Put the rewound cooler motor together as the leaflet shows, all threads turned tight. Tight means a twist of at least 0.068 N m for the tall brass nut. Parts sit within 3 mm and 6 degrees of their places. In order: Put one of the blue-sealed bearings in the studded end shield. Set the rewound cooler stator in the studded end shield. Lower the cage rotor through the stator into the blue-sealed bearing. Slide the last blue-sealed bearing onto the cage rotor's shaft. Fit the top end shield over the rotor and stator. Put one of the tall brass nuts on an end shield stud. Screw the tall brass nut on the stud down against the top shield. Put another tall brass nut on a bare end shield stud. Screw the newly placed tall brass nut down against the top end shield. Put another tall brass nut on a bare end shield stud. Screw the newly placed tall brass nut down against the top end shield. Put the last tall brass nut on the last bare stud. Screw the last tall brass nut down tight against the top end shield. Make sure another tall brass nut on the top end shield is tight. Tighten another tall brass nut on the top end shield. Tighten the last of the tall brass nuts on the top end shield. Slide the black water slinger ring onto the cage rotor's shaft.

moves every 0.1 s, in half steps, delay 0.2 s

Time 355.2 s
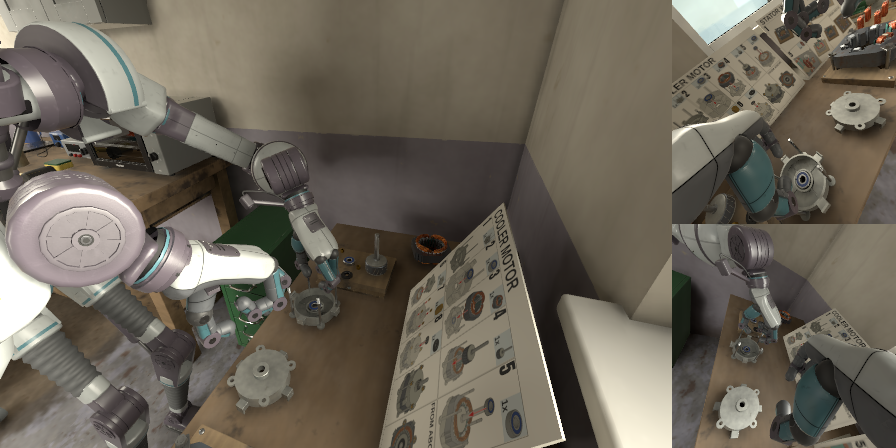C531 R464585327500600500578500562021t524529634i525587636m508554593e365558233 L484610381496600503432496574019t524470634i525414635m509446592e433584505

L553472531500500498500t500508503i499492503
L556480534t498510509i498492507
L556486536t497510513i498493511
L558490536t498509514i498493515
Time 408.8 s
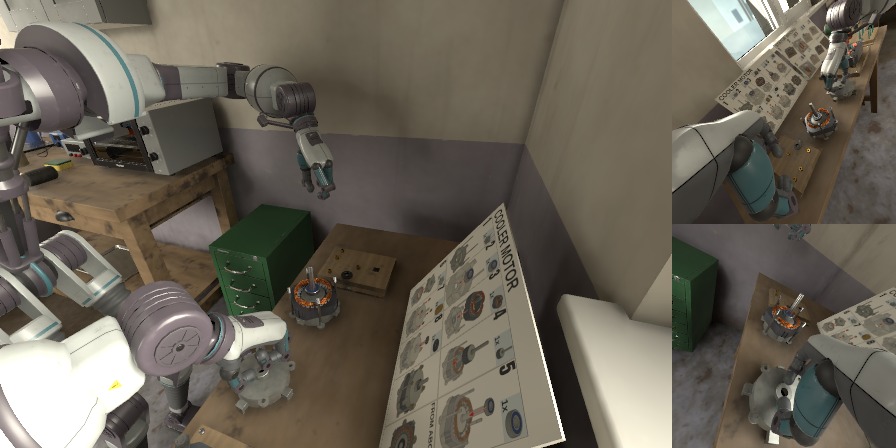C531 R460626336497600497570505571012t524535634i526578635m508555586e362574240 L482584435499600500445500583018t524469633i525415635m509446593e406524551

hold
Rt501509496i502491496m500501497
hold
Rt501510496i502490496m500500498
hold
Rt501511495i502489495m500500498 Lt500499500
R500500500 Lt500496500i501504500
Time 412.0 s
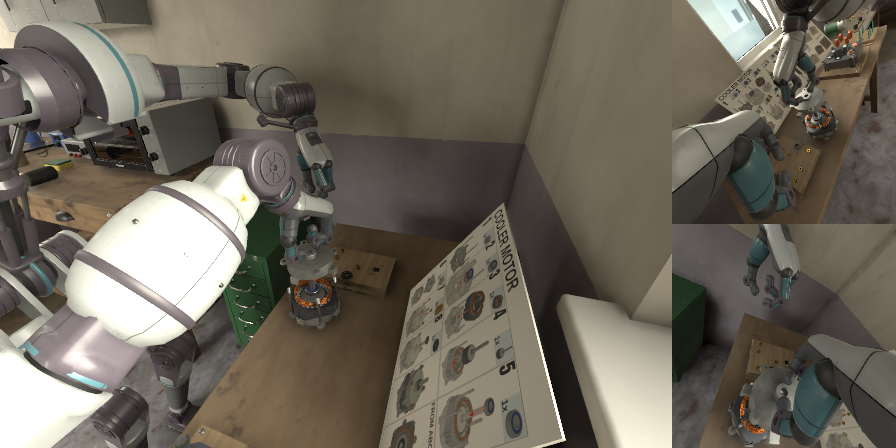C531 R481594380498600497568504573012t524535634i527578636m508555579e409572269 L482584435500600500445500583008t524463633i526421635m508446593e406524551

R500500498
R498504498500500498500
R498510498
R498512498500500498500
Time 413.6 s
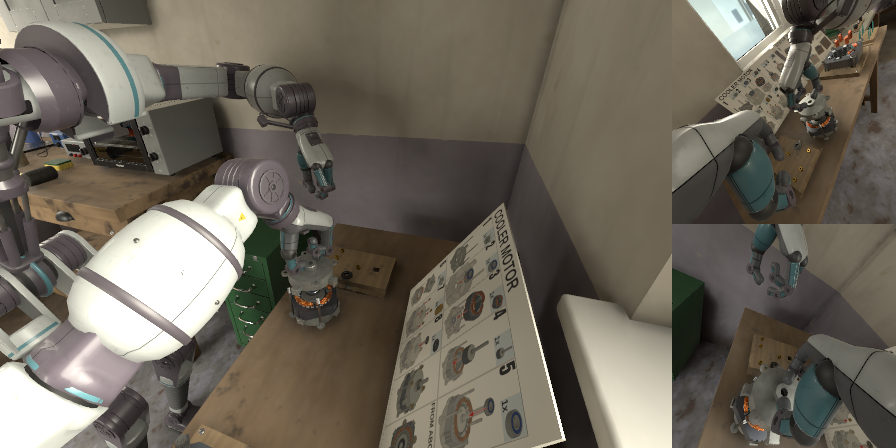C531 R481601379499600497569503572012t524535634i527578636m508555579e405576269 L482585435499600500445500583008t524463633i526421635m508446593e406524551

R502510500
R500508500
R500504500
hold
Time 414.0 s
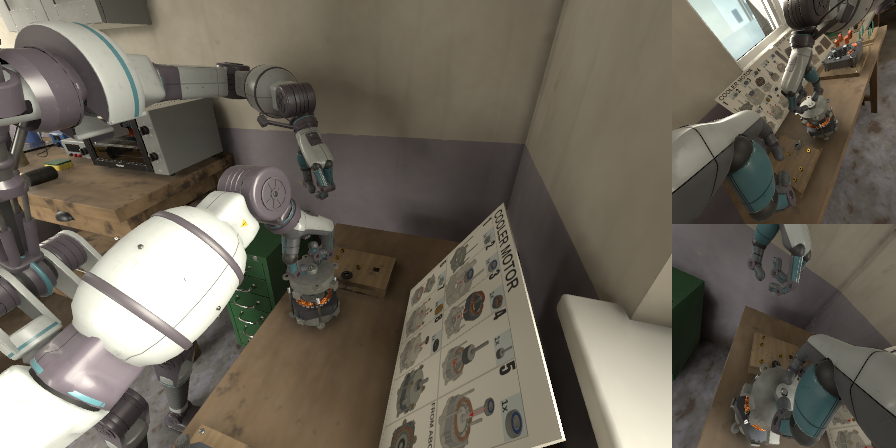C531 R481604380499600497569503572012t524535634i527578636m508555579e405577269 L482585435499600500445500583008t524463633i526421635m508446593e406524551

hold
hold
R500502500t502511495m500501499
R500506500
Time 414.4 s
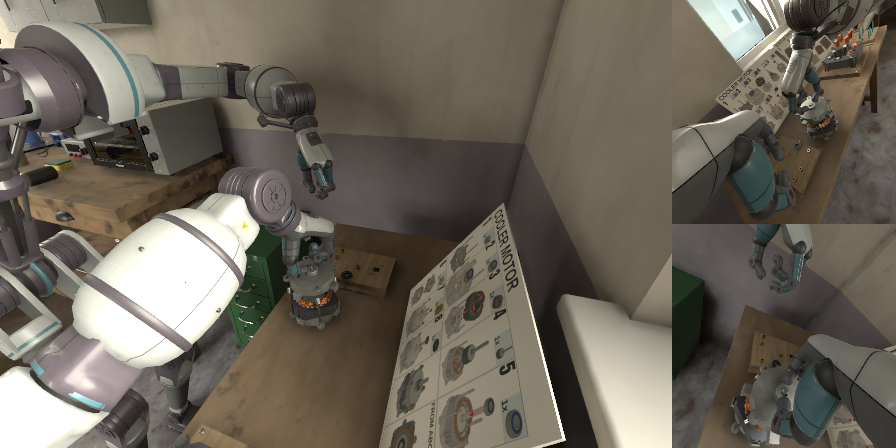C531 R482604380499600497569503572012t524535634i527578636m508555579e405577269 L482585435499600500445500583008t524463633i526421635m508446593e406524551

R498510500
R498510500500498502500
R498510500
R500510502
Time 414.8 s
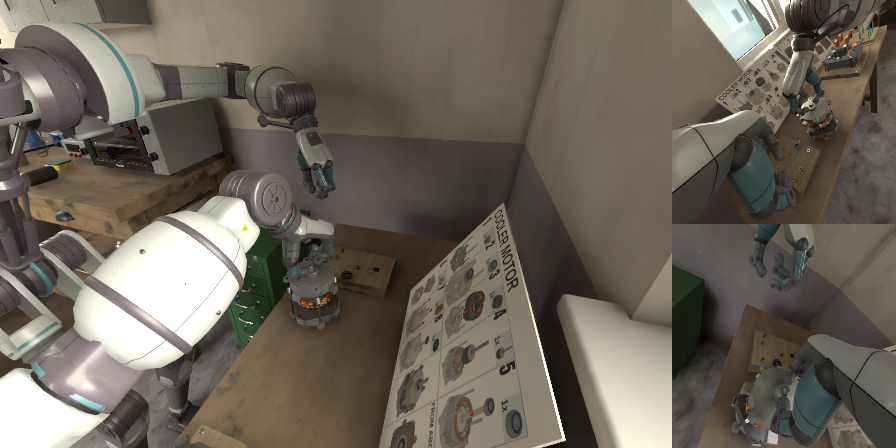C531 R481606380499600497569503572012t526535634i527578636m508556579e404578269 L482585435499600500445500583008t524463633i526421635m508446593e406524551

R500512502
R500512500
R500512500
R500512500
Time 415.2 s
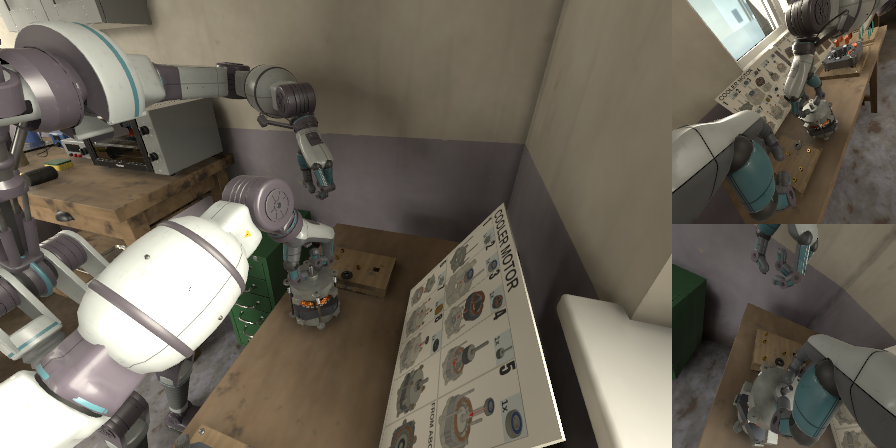C531 R481608380499600497568503573012t526535634i527578636m508556579e404579270 L482585435499600500445500583008t524463633i526421635m508446593e406524551

R500510500
R500510498
R500510498
R500514500
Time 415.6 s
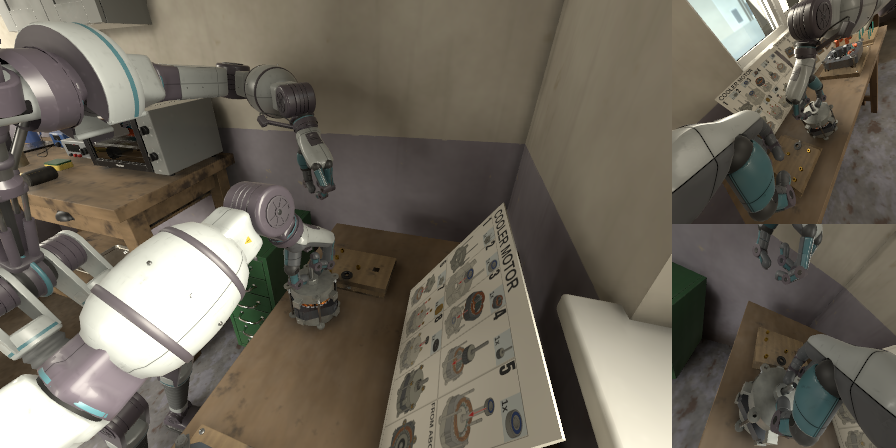C531 R481611380499600497568503573012t526535634i527578636m508556579e403580270 L482585435499600500445500583008t524463633i526421635m508446593e406524551

R500498500
hold
hold
hold
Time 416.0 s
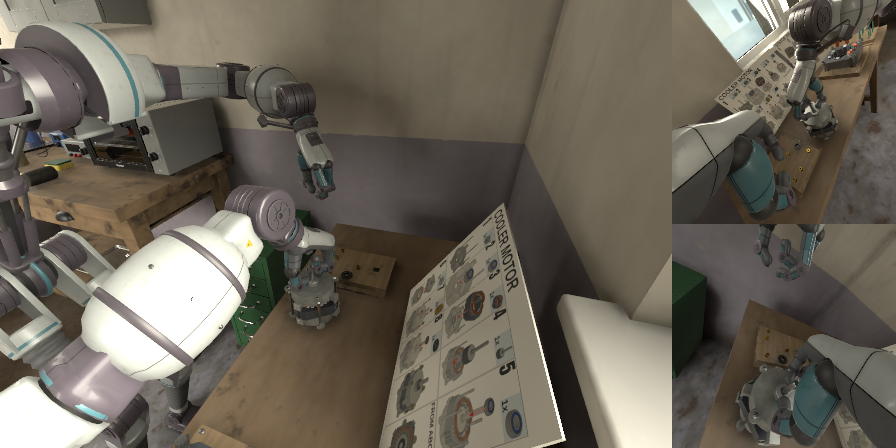C531 R481611380499600497568503573012t525535634i527578636m508556579e402580270 L483585435499600500445500583008t524463633i526421635m508446593e406524551

hold
hold
R500500498502500498500
R500500498506498497500
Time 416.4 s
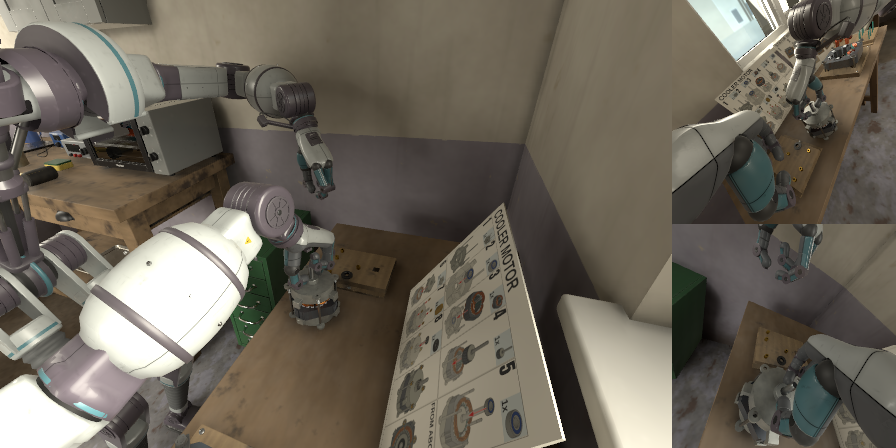C531 R481611380499600497568503573012t525535634i527578636m508556579e403580270 L482585435499600500445500583009t524463633i526421635m508446593e406524551

R500504498508496497500
R500508498
R500512500
R500512500502500500500
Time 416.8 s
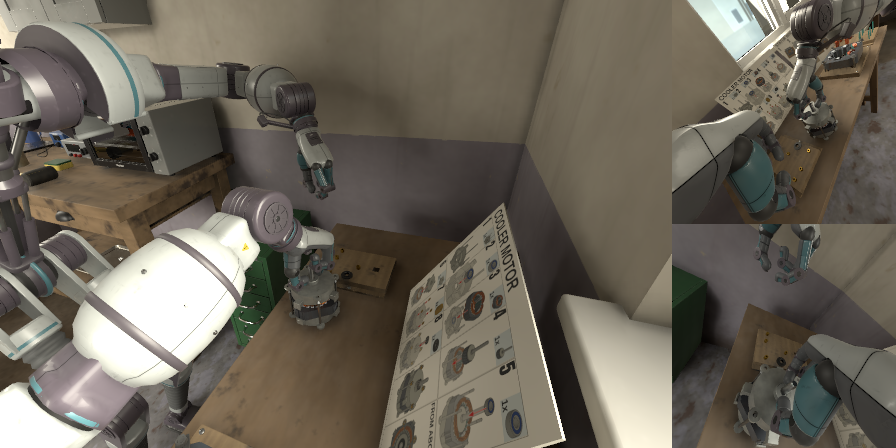C531 R481611380500600500567500574012t526535634i527578636m508556579e401581269 L482585435499600500445500583009t524463633i526421635m508446593e406524551

R500512500
R500510498
R500508500
R500506500
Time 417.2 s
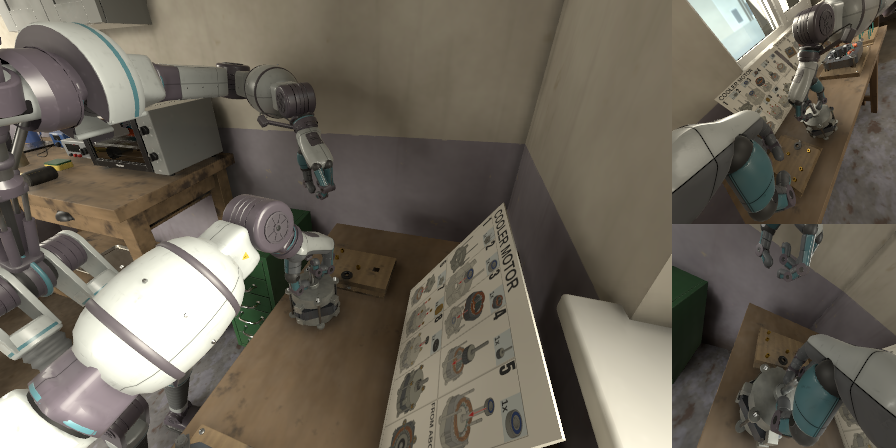C531 R481614380501600501567499574012t526535634i527578636m508556579e399582269 L482585435499600500445500583009t524463633i526421635m508446593e406524551

R500502500500498500500
R500502500
hold
Rt500508497i501491496
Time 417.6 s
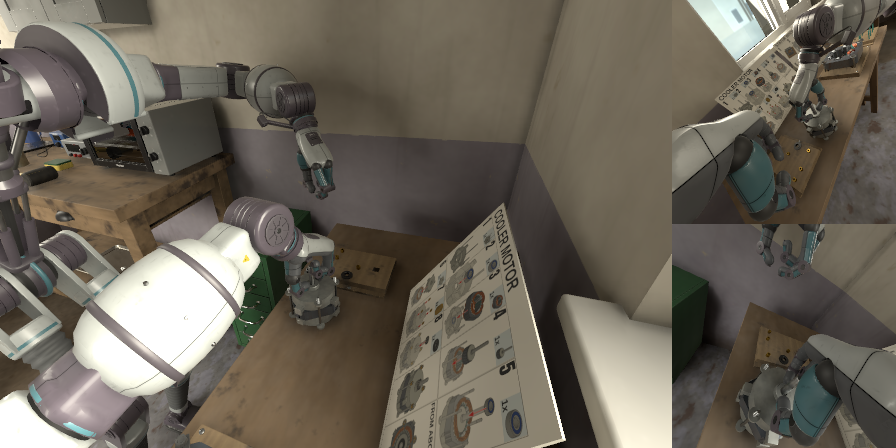C531 R482615380501600501566498575012t526535633i527578636m508556579e399583269 L482585435499600500445500583009t524463633i526421635m508446593e406524551

Rt500503499i500497499
Rt500499500i500501500
hold
Rt500498500i500502500
hold
Rt500497500i500504500
Rt500495500i499507500m500499504
Rt499497500m500498509
Rt499500500i499503499m500498509
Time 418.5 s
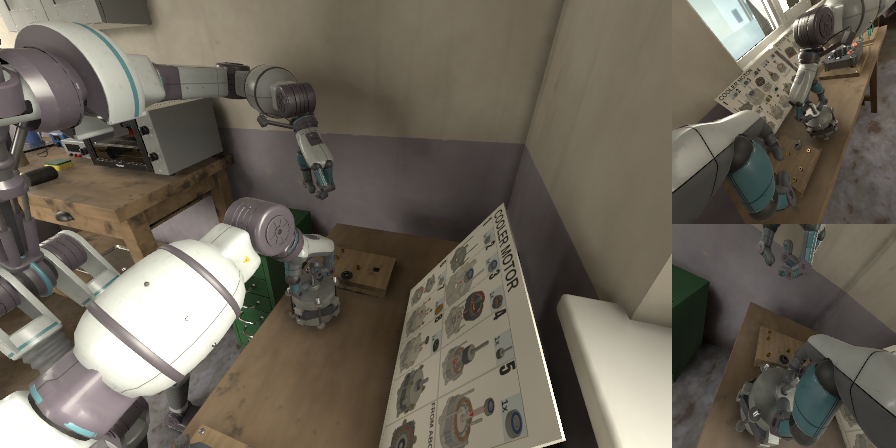C531 R482615380501600501566499575015t525533633i527580636m508556579e399583269 L482585435499600500445500583009t524463633i526421635m508446593e406524551

R500498500m500499508 L502502498
R500482500m500500505 L504514487500498500500
R501464496m500501504 L508530475
R508456485504496497500 L512548458502496500500
